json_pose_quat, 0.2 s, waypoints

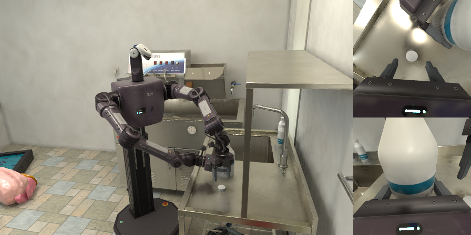R 567 270 893, 59 79 -18, 80 -60 -1, 89. L 656 163 908, 0 0 -100, 9 100 0, 70. Camera 1576 -600 1656, -82 46 -34, 51 86 -5
{"right": {"position": [0.567, 0.270, 0.893], "rotation": [0.289, -0.687, -0.342, -0.572], "gripper": 0.089}, "left": {"position": [0.656, 0.163, 0.908], "rotation": [0.000, -0.046, -0.999, 0.000], "gripper": 0.070}}

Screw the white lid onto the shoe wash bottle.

{"right": {"position": [0.567, 0.271, 0.893], "gripper": 0.080}, "left": {"position": [0.657, 0.164, 0.883], "rotation": [0.001, -0.052, -0.999, 0.001]}}
